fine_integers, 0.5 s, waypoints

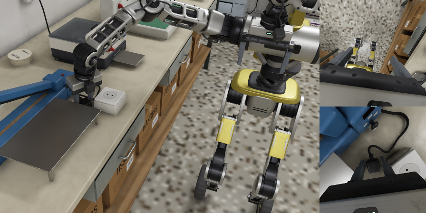R 425 -617 902, -12 -21 -97, -87 49 1, 45. L 336 -60 1136, 0 0 -100, 0 -100 0, 110. Camera 1194 -88 1589, -75 -24 -61, -34 94 5
42548,-61698,90172,14833,-25184,1742,4490,33600,-6030,113643,31414,5,-1,11000

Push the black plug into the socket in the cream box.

42535,-61706,89398,14844,-25194,1752,4490,33596,-6025,113645,31414,5,0,11000
